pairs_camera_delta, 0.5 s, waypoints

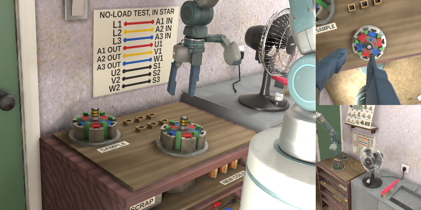R 100 -42 1310, -6 93 35, 97 -2 23, 50. Camera 604, 6 -94 -34

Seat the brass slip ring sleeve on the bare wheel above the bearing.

done
